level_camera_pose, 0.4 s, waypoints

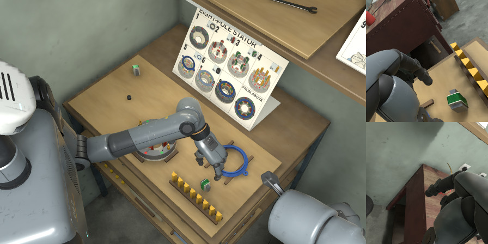R 252 705 240, 0 100 0, 95 0 31, 71, tips 17 -13 122, 29 105 124, 6 44 75, -13 40 67. L 79 1093 583, 0 100 -1, -76 1 65, 36, tips 17 -11 124, 27 -82 125, 6 -44 75, -13 -40 66. Base. Camera 1200, 0 82 57, 100 1 0
R563676310500600500595500531071t500500500i500500500m500500500r500500500 L520773396500600499424501565036t500500500i500500500m500500500r500500500 B500500500

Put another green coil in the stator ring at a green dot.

L520779396500600499424501565036
